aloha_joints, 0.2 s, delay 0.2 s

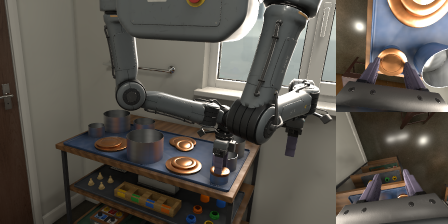R joints -18 -11 17 118 -30 -99 -79, 308 -276 188, -1 0 -100, -100 1 1, 55. L joints -1 -1 -50 80 10 -80 -49, 286 -43 64, 0 0 -100, 100 1 0, 59. Torso joints 702. Base. Camera -666 -299 576, 85 44 -29, 47 -88 3
[-0.021, -0.017, -0.870, 1.397, 0.166, -1.397, -0.851, 0.63, -0.312, -0.188, 0.302, 2.061, -0.531, -1.733, -1.385, 0.59, 0.702, 0.000, 0.000, 0.000]

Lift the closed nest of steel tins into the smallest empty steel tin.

[-0.023, -0.012, -0.874, 1.421, 0.168, -1.416, -0.850, 0.91, -0.312, -0.188, 0.302, 2.060, -0.531, -1.733, -1.385, 0.59, 0.703, 0.000, 0.000, 0.000]
